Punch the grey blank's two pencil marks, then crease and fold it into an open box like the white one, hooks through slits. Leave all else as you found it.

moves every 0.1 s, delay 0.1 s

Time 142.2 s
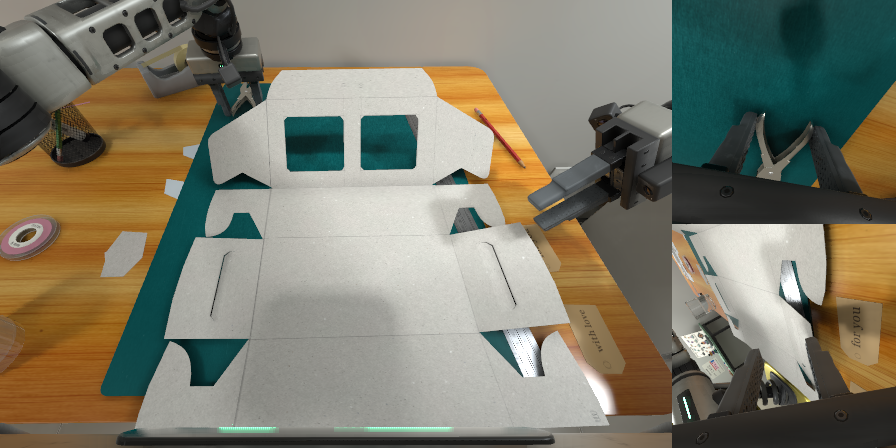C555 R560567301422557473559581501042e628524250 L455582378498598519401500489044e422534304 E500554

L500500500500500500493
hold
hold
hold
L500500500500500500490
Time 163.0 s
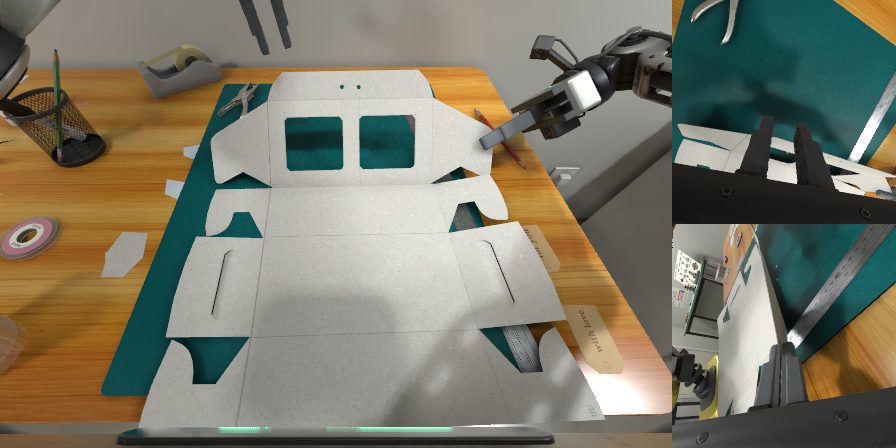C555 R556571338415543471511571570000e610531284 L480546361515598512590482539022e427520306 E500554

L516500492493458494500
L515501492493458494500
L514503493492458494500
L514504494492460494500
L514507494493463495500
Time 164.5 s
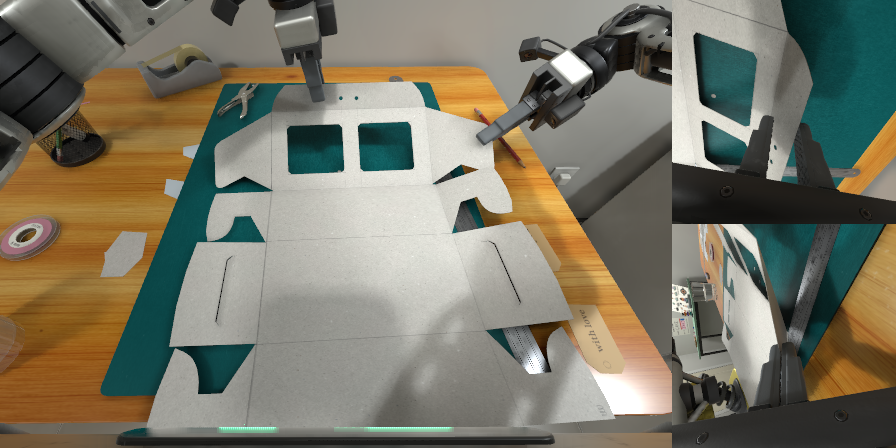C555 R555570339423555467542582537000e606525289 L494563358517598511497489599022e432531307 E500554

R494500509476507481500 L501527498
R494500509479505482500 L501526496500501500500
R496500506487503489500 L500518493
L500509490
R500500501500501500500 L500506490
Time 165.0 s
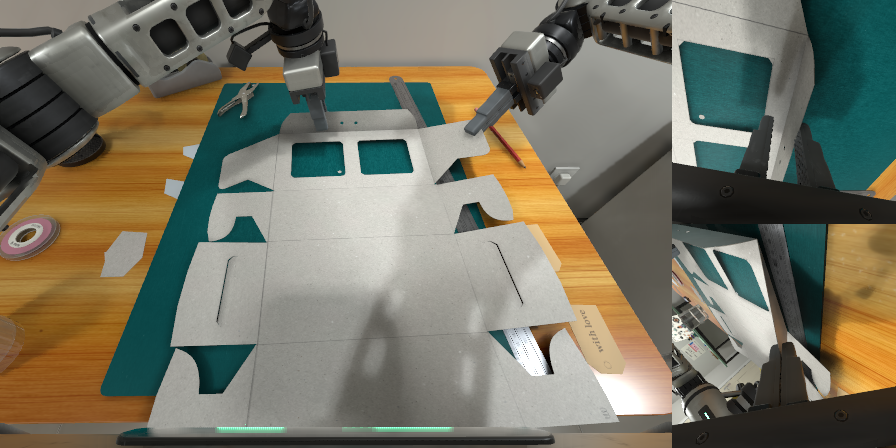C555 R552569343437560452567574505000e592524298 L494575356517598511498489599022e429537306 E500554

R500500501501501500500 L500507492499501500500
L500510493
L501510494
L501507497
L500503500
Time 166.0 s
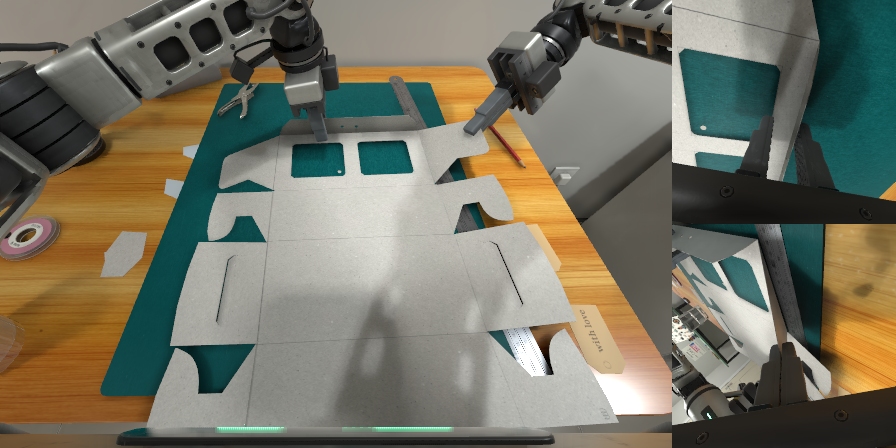C555 R552569343437561452567574505000e592523298 L494577357517598510499490599022e431536306 E500554

R500500500 L500491516
L499496516
L499500515
L500505513
L500507510
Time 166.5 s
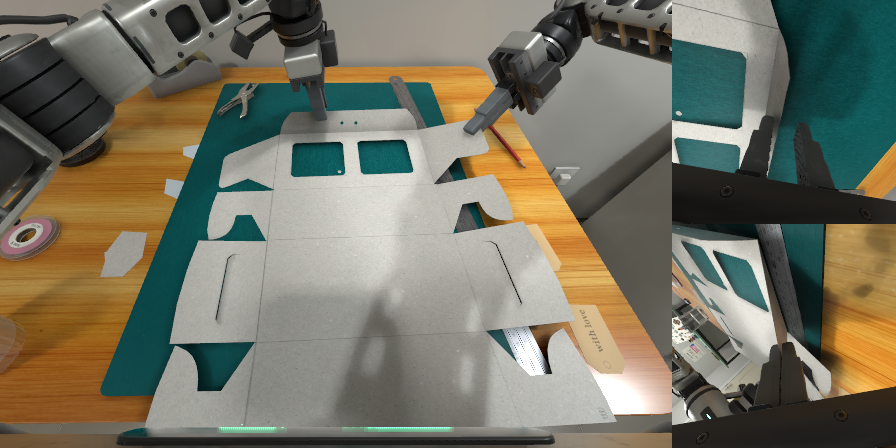C555 R552569343436561453567574505000e593523298 L494574365517598510499490600022e437533307 E500554

L500505505
L500500501
L500486497
L500474494
L500480495
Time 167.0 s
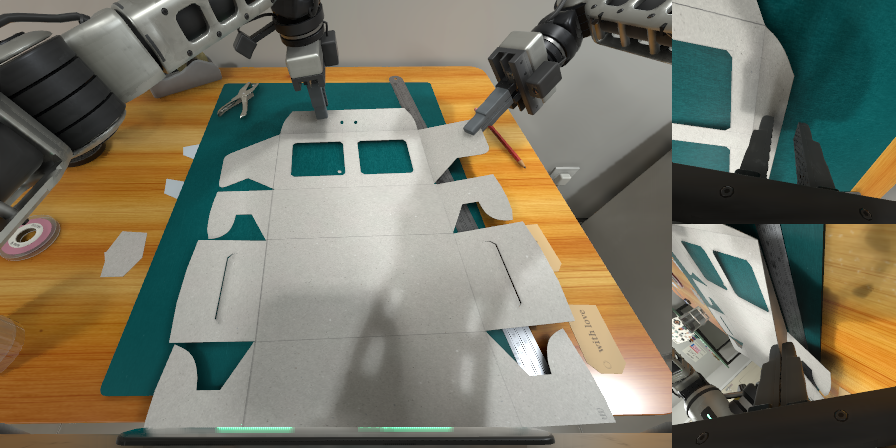C555 R552569343436561453567574505000e593523298 L494572366517598510499490599022e437531307 E500554

hold
hold
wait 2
R500501500 L500499500
Re498496501 L500496500e500498499
Re498494502 L500492500e501494500
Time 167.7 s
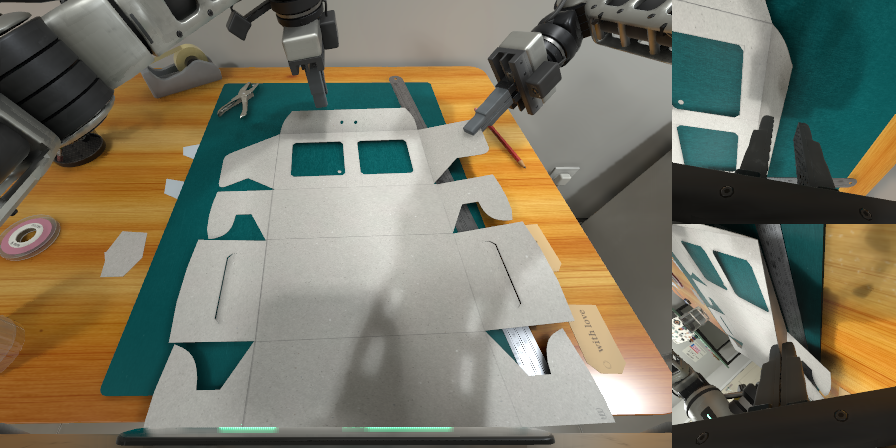C555 R552570343436561453567574505000e593523298 L494568365517598510499490599022e437530307 E500554

Re498494501 L500489500e501490500
Re497494502 L500488500e500487500
R500501500e497493502 L500485500e500485500
Re496492502 L500482500e499482500
Re496493502 L500481500e500482500
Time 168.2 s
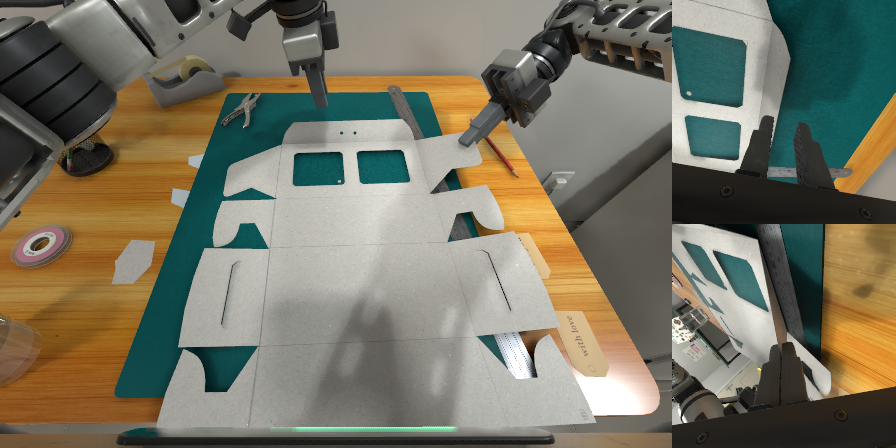C555 R552577343436561453567574505000e591526299 L494568365517598510499490599022e438530308 E500554

Re495492502 L499480500e500481500
Re494491502 L500480500e500479500
Re493491503 L500480500e500478500
Re492492503 L500480500e500479500
Re491493503 L500480500e500480500
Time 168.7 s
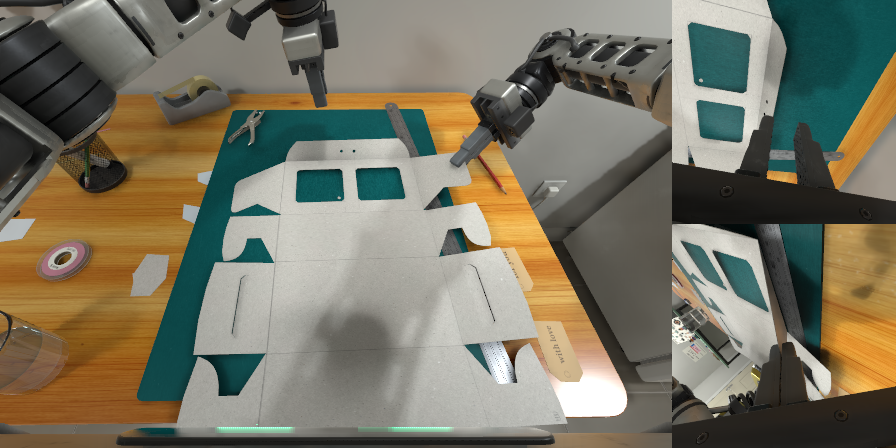C555 R552589343436561453567574505000e588533300 L494568365517598510499490599022e438530307 E500554

Re491494502 L500481500e500481500
R500500500e491495502 L500483500e500482500
Re492495502 L500485500e500485500
Re492496502 L500487500e500487500
R500499500 L500490500e500490500
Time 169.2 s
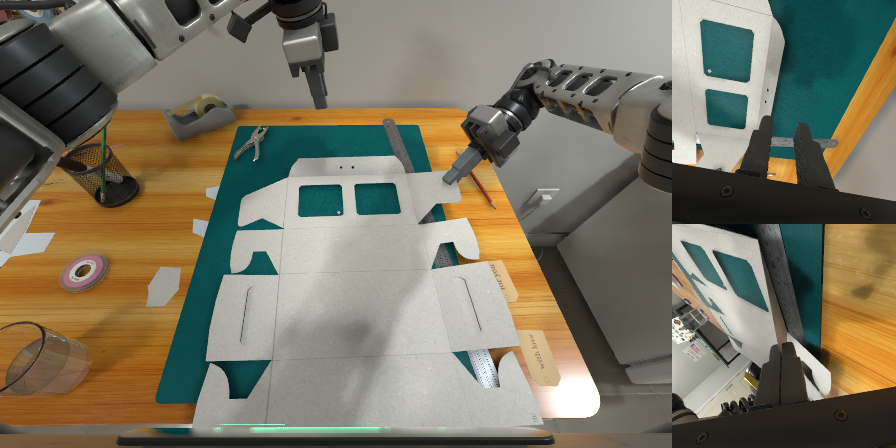C555 R552598343436561453567574505000e583540301 L494569365517598510499490599022e438531307 E500554

L500493500e500493500
L500496500
hold
hold
R502498500502500499500 L489504492498515495500
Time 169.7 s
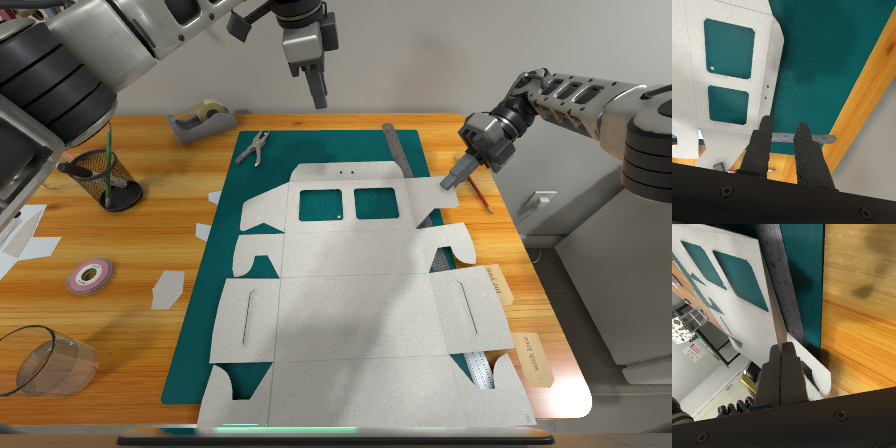C555 R552601343436561453567574505000e582542302 L494569365517598510499490599022e438531307 E500554

R503497498504500499500 L476509484496531489500
R503497497505500499500 L470512481498537485500
R503498497505500499500 L472513481501537483505
R504498497505500500500 L472514481504535482500
R504498497505500500500 L472515482507534481509
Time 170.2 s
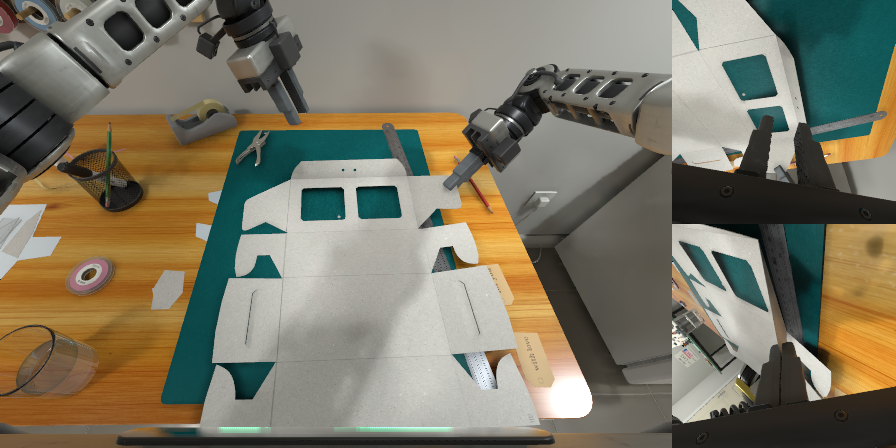C555 R554600342437565458568573511000e592536298 L481574357541591492550485585027e418542301 E500554

R503498497505500500500 L472517483511532480500
R504498497505500500500 L473518483514531479500
R504498497505500500500 L472519484517529479500
R503498497505500500500 L473519485520527478500
R503498497505501500500 L473520485524524479500
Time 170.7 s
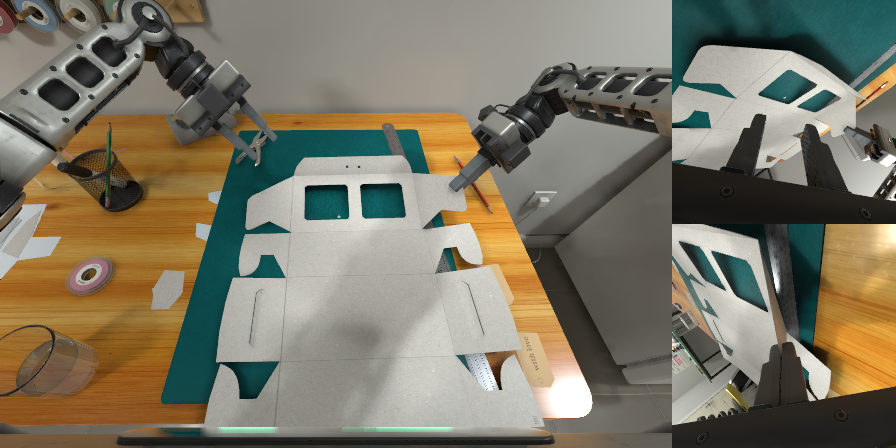C555 R555598340436568464567572517000e600532293 L466584348565574483574443537036e404554289 E500554

R504498497505501500500 L473521486526522480500
R504499497505500500500 L473522486529521481500
R503499497505500500500 L476522488529518483500
R501499498 L485514493518510490500
L495504498506504497500
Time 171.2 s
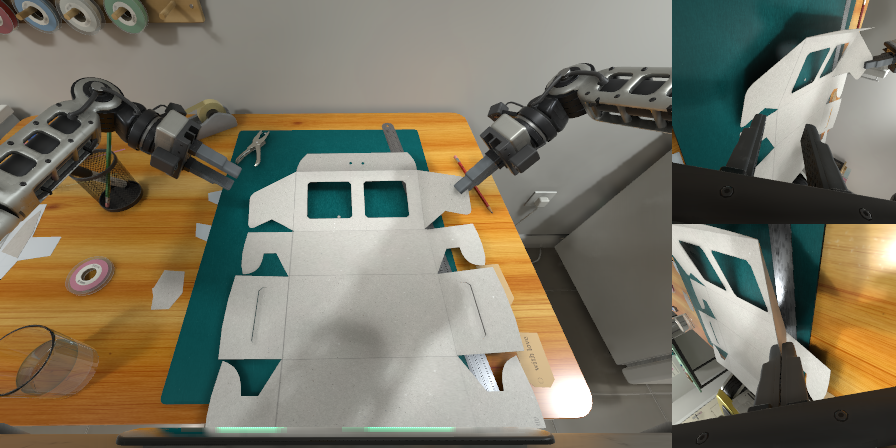C555 R557597338435571471567570523000e606530289 L452595340582555487552418477036e396563276 E500554

L500500500501501500500
hold
L501503500
L505513500
L509524499
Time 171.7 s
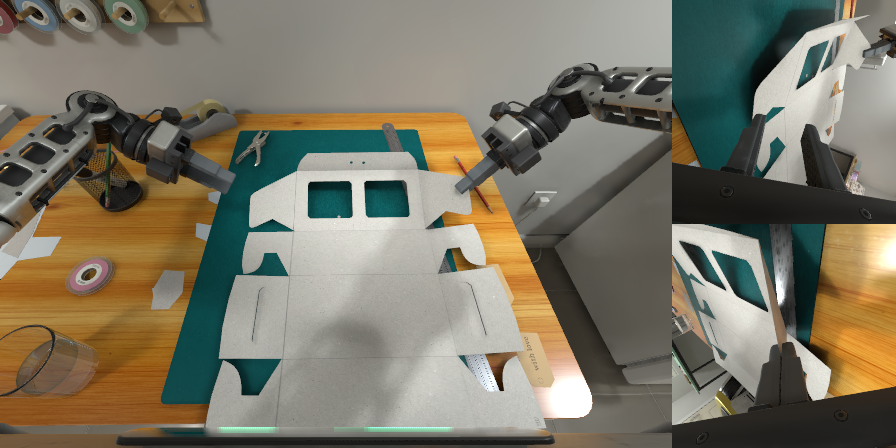C555 R557597338435571471567570523000e605530289 L452596341583555487551418474036e397564276 E500554

L511526499
L512522500
L512513500
L512505500
L512501500
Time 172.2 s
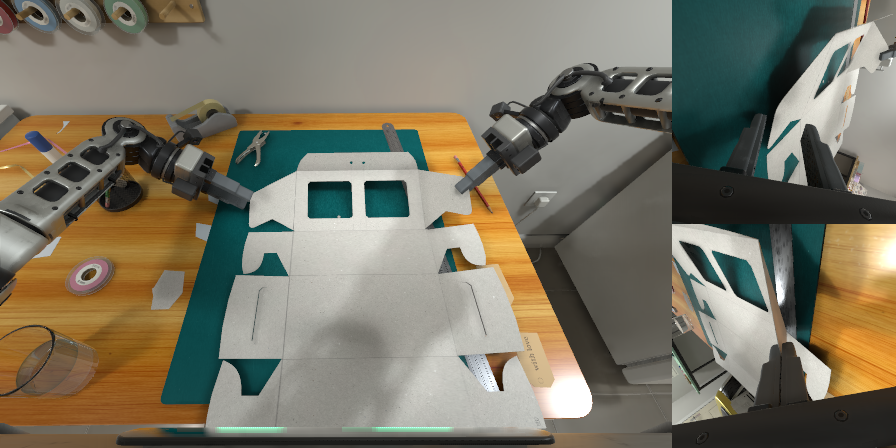C555 R557597338435571471567570523000e605530289 L459607340583555487551418474036e401568277 E500554

L512499500500500500497
L509493498500500502500
R500500500501499499500 L505488496500499505490
L503487497500498507500
L504489497500497507489
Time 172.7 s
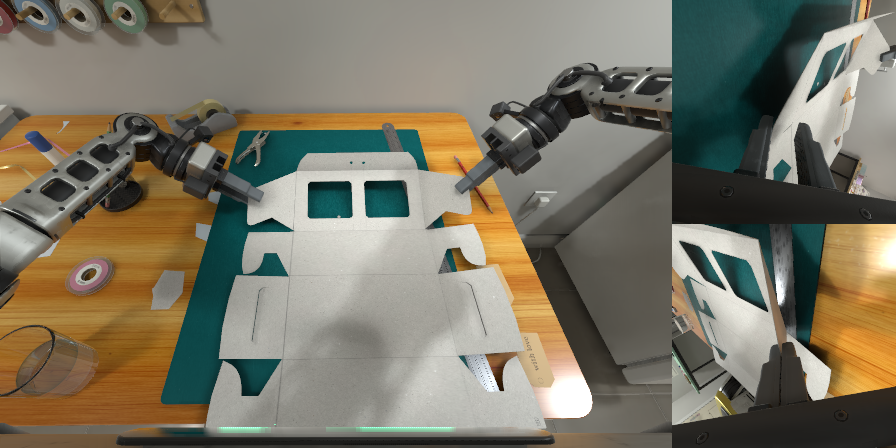C555 R557597338436571471567570524000e605530289 L463604339580559488555420475023e399567276 E500554

L505490497500498506500
L505491496500498506488
L506491497500498506500
L504494498500498507500
L502496499
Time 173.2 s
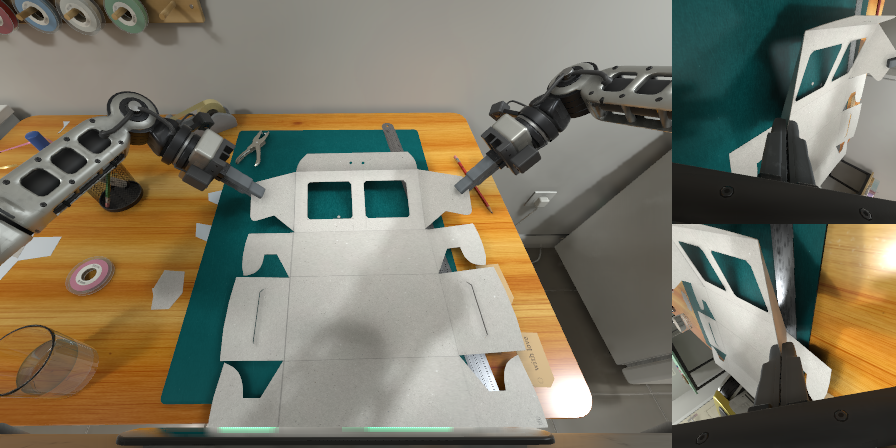C555 R557597338436571471567570524000e605530289 L466598337573568491565427477000e397564277 E500554

L501498499500499502500
L500500500
hold
hold
hold
R492502503495500499500 L492501504495500500500
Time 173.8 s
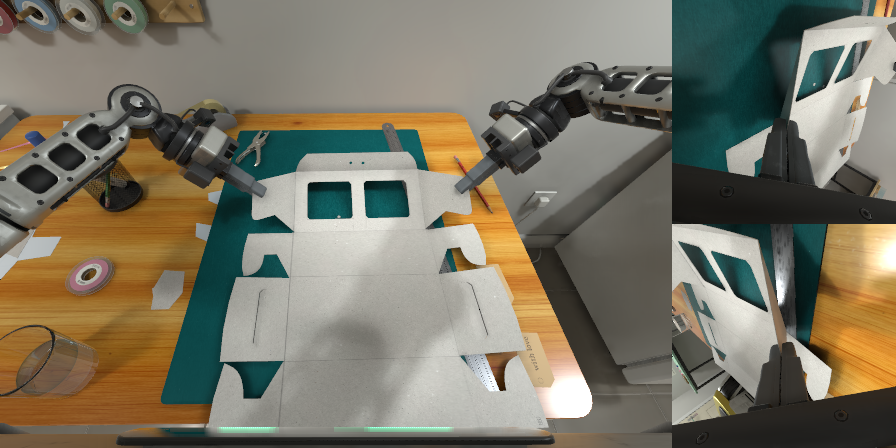C555 R557597338436571471567570524000e605530289 L467598337571570492567429478000e397563277 E500554

R484504506490500498500 L484503507490501500500
R480505507488500498500 L480505509488501500500
R482505506489500498500 L482505508488500500524
R489503503493500499500 L491500504493500500500
R496501501 L502495500497500502500
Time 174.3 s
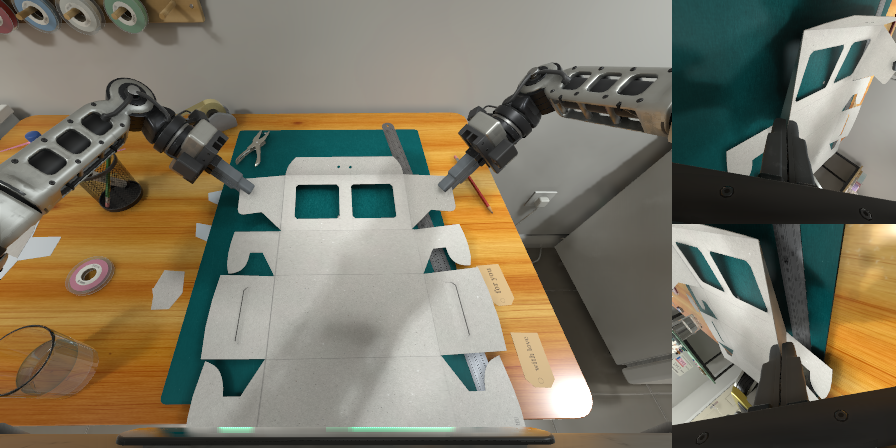C555 R549599341437566460569572511000e593535298 L459599341571567478567426491017e401561283 E500554

L516487498499500511500
L527481497498499520500
L533484497497498524500
L534493498497498524500
R500500500 L534501499497498524500
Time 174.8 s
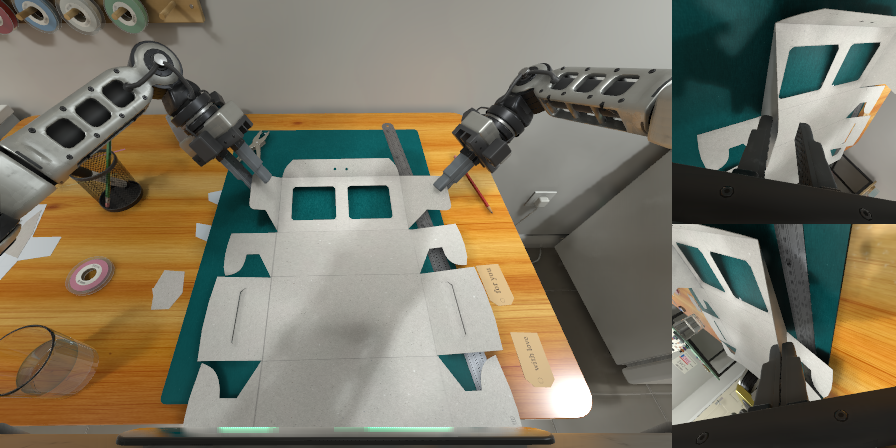C555 R548599341437566459569572510000e592535298 L471593340549584476586448495024e409554292 E500554

L533508501496498524500
L530515502496498524500
L527520503498497524500
L523525504499497524500
L518527504500497523500
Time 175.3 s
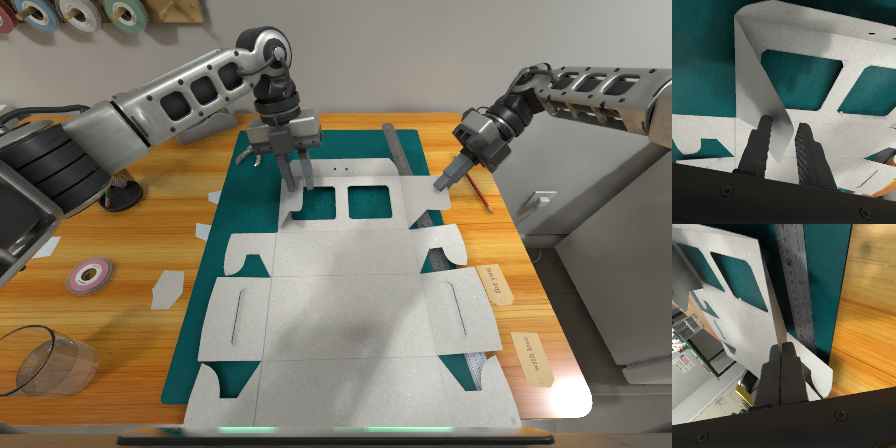C555 R548599341437566459569572511000e592535298 L487600340508596472600492501024e436549304 E500554

L510517503500498514500
hold
L494495500
L489490498501501498500
L484483497500502490500
